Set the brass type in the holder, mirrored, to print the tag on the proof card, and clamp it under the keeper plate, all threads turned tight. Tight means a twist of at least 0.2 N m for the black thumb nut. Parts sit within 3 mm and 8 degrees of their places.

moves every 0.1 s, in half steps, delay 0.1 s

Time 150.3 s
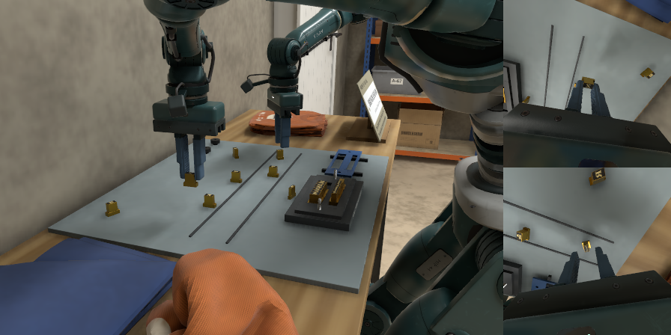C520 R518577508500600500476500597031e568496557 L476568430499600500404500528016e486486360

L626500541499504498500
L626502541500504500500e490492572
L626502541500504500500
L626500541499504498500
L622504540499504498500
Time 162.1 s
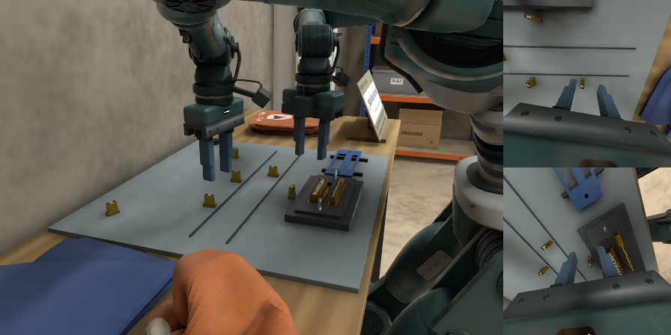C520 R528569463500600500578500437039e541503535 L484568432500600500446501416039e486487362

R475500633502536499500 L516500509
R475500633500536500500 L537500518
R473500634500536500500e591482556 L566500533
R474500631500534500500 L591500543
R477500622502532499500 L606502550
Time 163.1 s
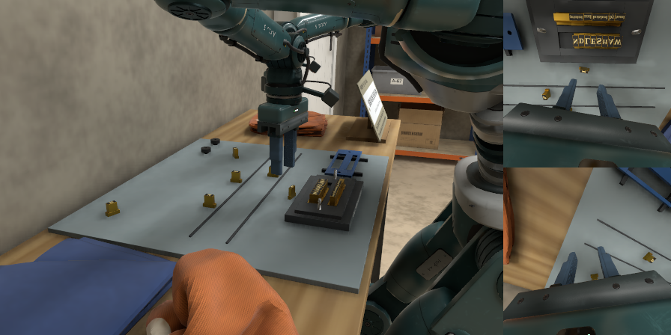C520 R517569521500600499533499406039e579499561 L515572448500600500446500416039e484490385

L500518500e500504504
hold
R500500500 L500500500
hold
hold
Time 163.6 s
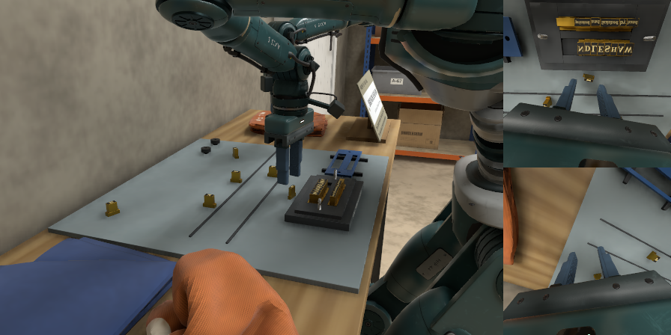C520 R517569522500600500532500405039e579499561 L517577448500600500447500415039e484492388

hold
L497510499500500500487
L497520499
L499524498
L500522500
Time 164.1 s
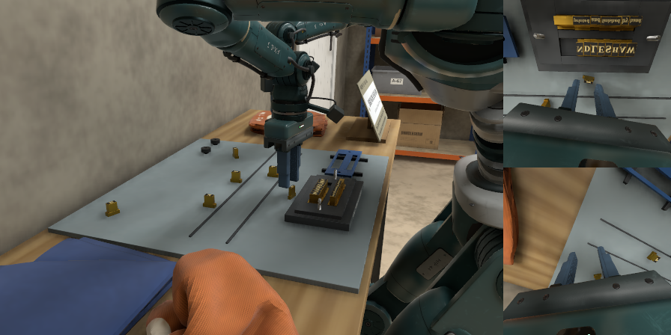C520 R517569522500600500532500405039e579499561 L517579448500600500447500416026e484494388

L501518502500502500500
L501512502
hold
L498500501500500500487
hold
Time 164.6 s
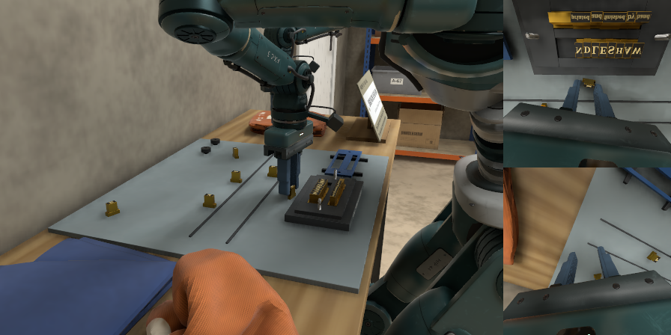C520 R517569522500600500532500405039e579499561 L517583449500600500446500416026e484496389

L500500500
hold
hold
L499500498500500500495
hold
L500500500
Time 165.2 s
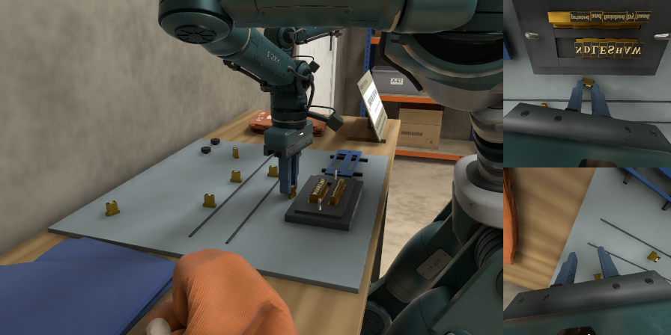C520 R517569522500600500532500405039e579499561 L516583448500600500446500416016e484496389

hold
R496500500 L500496500
R478500491 L500478500
R452500479 L500460500500502500500
R416500463 L503452501500514500500
R389504454 L506454500500532500500
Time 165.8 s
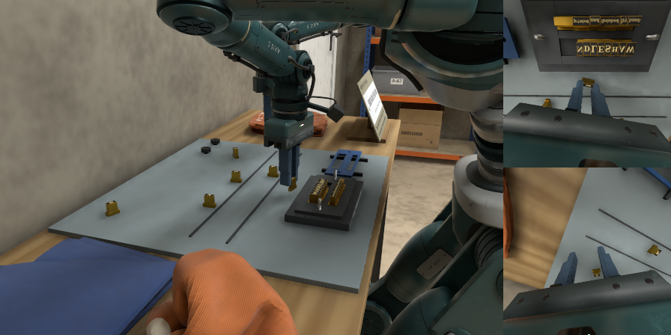C520 R510569520501600500532500405039e574499559 L517577448500600500445500417016e484494388

R386518452 L520458501500560500500
R404532459 L531464503500586500500e507470519
R442540475e449520459 L545474507500600500500e506476528
R475538490e478514480 L551486507500602500500e507488536
R494524500 L555498505500600500500e506496540
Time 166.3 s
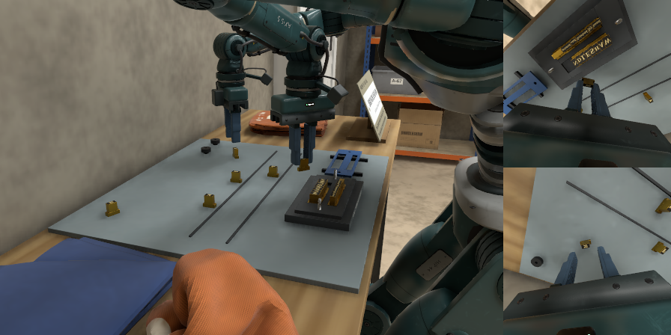C520 R488575510501600500533500405039e551504546 L524568449500600500405500469016e485486390

L551508507500596500500e510504545
L541518506499574498500e508510538
L527526503499548498500
L513530501502524499500
L504532500
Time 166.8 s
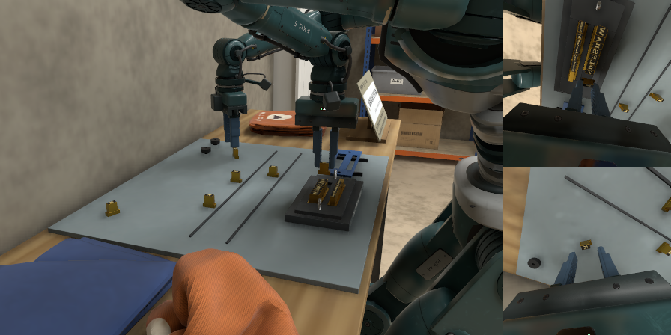C520 R487577511500600500532500405039e551505545 L534572451501600499406501533016e487488400

L500522500
hold
hold
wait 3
L499502496
L498504494
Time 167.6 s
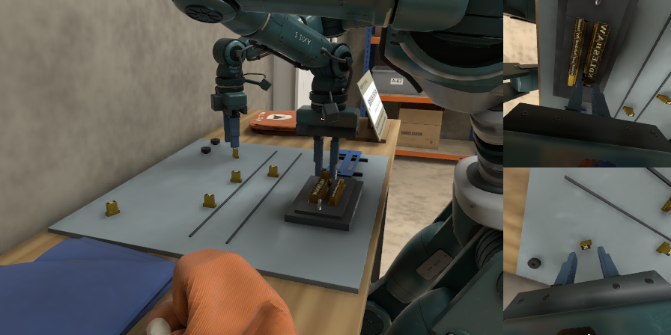C520 R487577511500600500532500405039e551505545 L534575451501600500406501534016e487491401

L499508496
L500510500
L500510500
L500510500
L500510500
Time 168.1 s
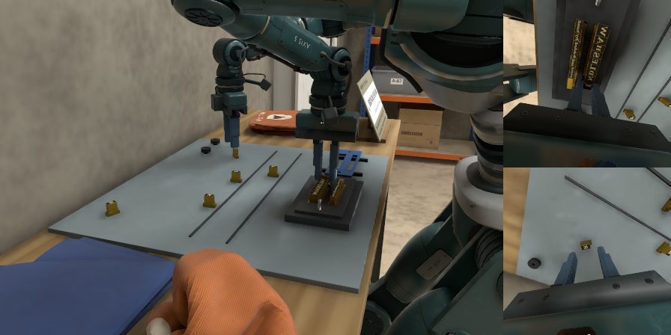C520 R487577511500600500532500405039e551505545 L534577450501600500406501534016e487492401

L500510500
L500510500
L500500500
hold
hold
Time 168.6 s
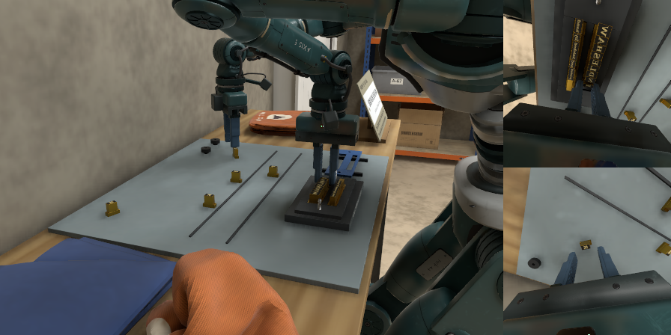C520 R487577511500600500532500405039e551505545 L534579450500600500406500534016e487493401

hold
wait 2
R500508500500498500487
R502516499 L499498498
R503522501500496500500 L499500496
R501522502500496500500
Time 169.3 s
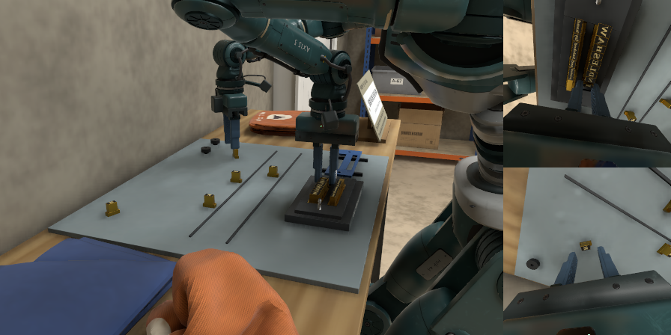C520 R487579510500600500533500406039e551505545 L534578450501600500406501534016e487493401

R500518500 L499500498
R499510498500498500500
R500504500
R500502500500500500487 L500500500500500500510
L500500500500500500509
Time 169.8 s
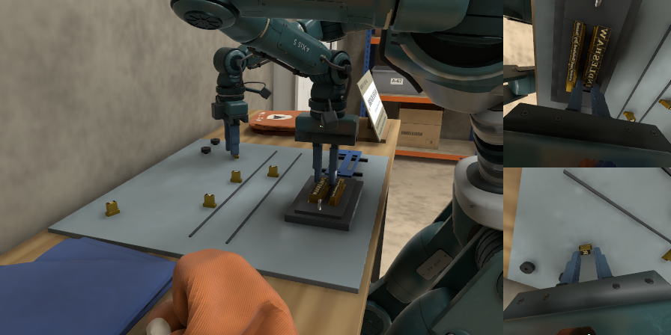C520 R488582510500600500536500407026e551507544 L534578449501600500406501534016e486493400

hold
hold
R500500500500500500495
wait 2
L500478500
L497458499500504500500
L482450498500516500500
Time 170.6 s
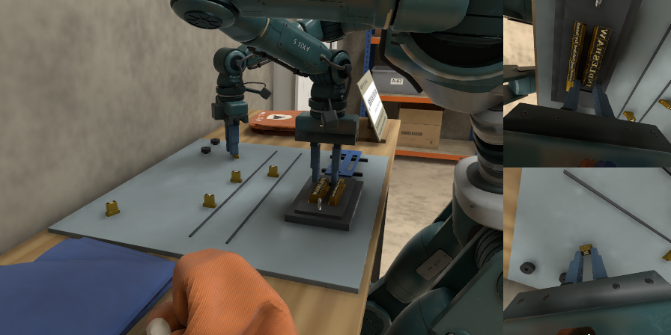C520 R488583511501600501535500406016e551507544 L534577449501600500406501534025e486492400

L462460495498532501514
L428474490500558500500
R500496500 L402488487500580500500
R500478500 L387496484500590500500
R502456499500498500500 L387500484501594502500
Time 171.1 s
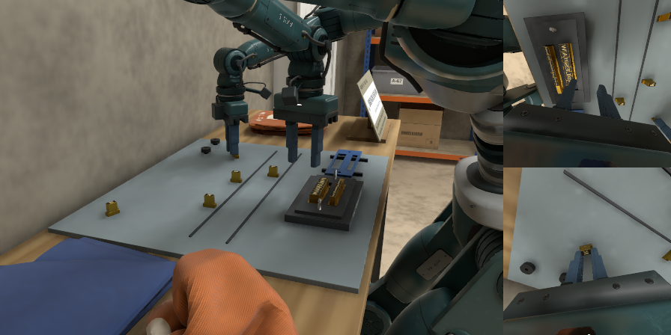C520 R488582511501600501535500406016e551507545 L521568447501600500426501567039e485485388

R504448494500484500500 L387500482501594502500e500498447
R510454488500460500500 L385500483501596502500e501498457
R521462475500434500500 L381500484501598502500
R533470462500412500500 L383502484501598502500
R540478453500398500500 L387500484501594502500
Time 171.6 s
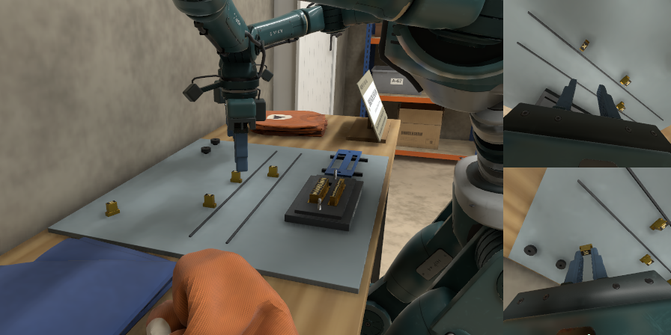C520 R490571508500600501558500419016e552502546 L491568443500600500500500600039e484485374

R544488447500392500500 L396498483501588502500
R548496444500390500500 L414500487501574502500
R548500444500390500500 L439500491499552503500
R548500444500390500500e491492493 L466500495498530501500
R548500444499390498500e488488492
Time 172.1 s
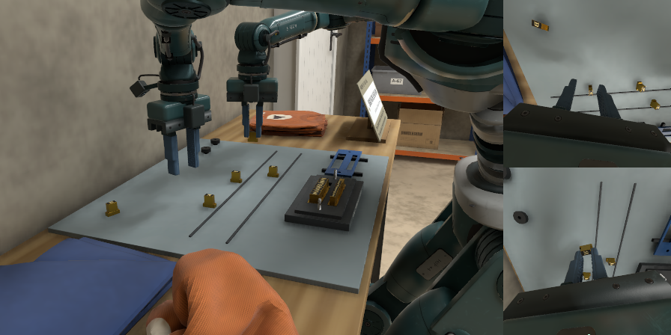C520 R501568494499600501600501501016e552500547 L467568439500600500564500577039e484489371

R548500444499390498500
R548500444500390500500 L500500500501500502500
R548500444500390500500
R548500444500390500500 L500500500
R548500444500388500500
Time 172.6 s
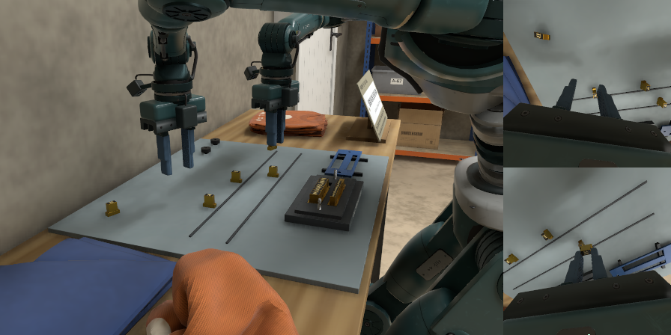C520 R513568480499600500554500584016e549499544 L465568439499600500568501574039e484489371

R548500444500388500500e472492472
R548500444500390500500e469488469
R548500444500390500500 Le501492502
R549502443500390500500
R548504444500390500500
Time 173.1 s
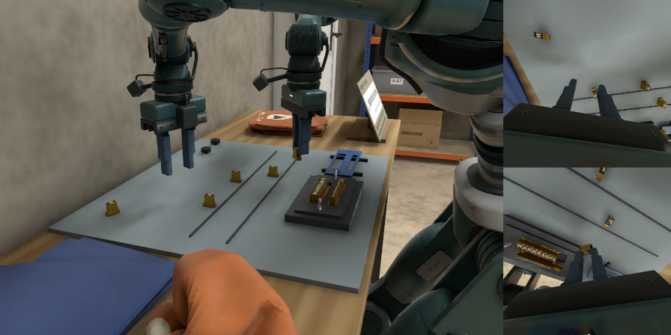C520 R526568465499600500459500591016e541497536 L465568439499600500568501574039e484489371

R543512450499402498500
R534516460499424498500
R523524475500452500500
R510534488500478500500
R503532497
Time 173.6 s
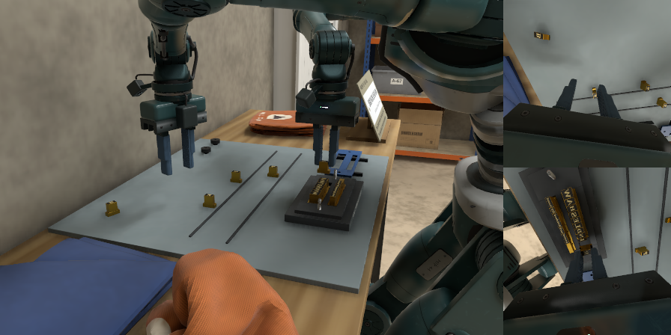C520 R535572453500600500407500537016e534498526 L465568439499600500568501574039e484488371

R500518500
hold
hold
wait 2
R499500498
R497502497
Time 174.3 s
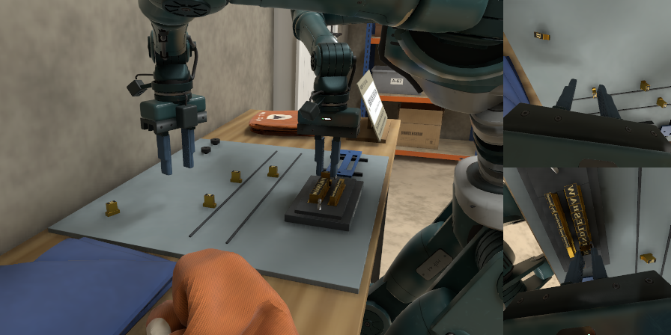C520 R536576453500600500406501535016e534501525 L465568439499600500568501574039e484488371

R497504497
R499508498
R500510500
R500510500
R500510500
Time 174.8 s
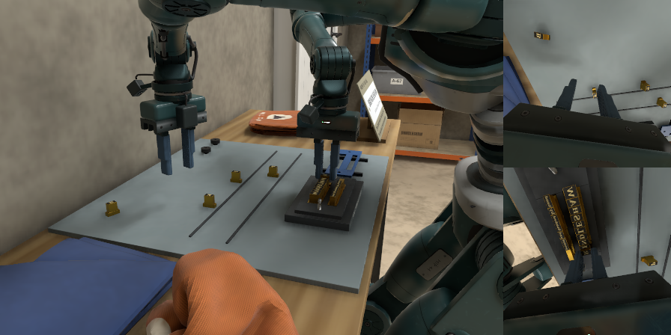C520 R535578452500600500406500535016e534502524 L465568439499600500568501574039e484488371

R500510500
R500500500
hold
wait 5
R499500498
hold
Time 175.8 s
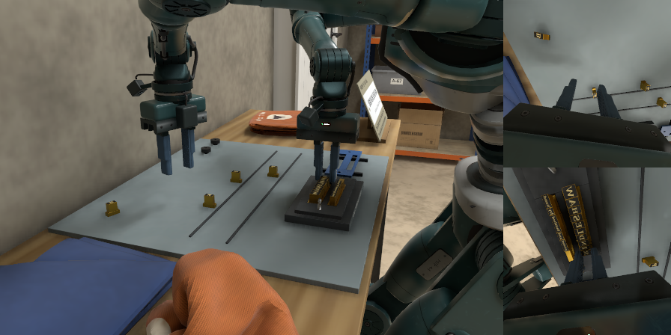C520 R535578452500600500406500535016e534502524 L465568439499600500568501574039e484488371

hold
hold
hold
R499500498
hold
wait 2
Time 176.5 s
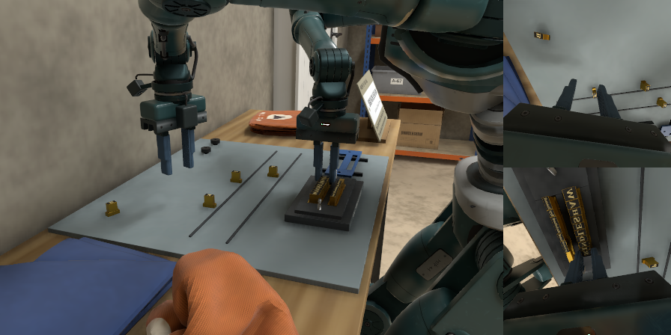C520 R535578452500600500406500535016e533502524 L465568439499600500568501574039e484488371

hold
hold
hold
R499500498
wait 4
R500500500498500501510
R500500500498500501509
hold
hold
R500496500 L497500497
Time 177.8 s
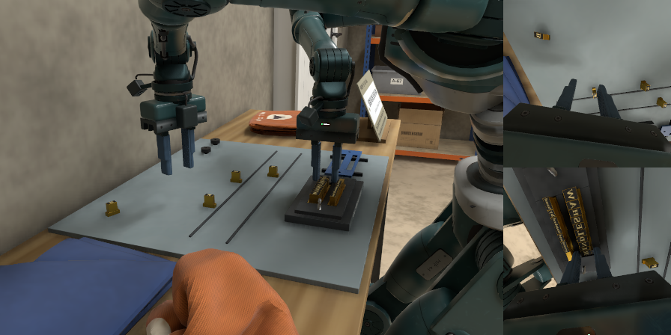C520 R535578452500600499406500535025e533503524 L465568439499600500568501574039e484488371

R500482500 L479500489
R500466500 L456500478
R500462500 L429500464
R500468500 L414500457
R500482500 L426500461
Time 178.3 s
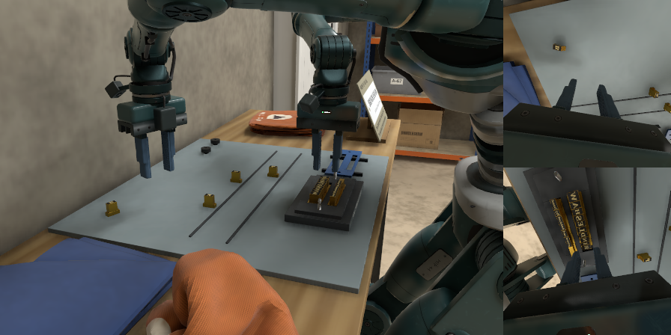C520 R535572452500600499406500535025e534499525 L454568434500600500568501574039e484490370

L450500476
L477500489
R500500500
hold
L500500500
hold
B499496500
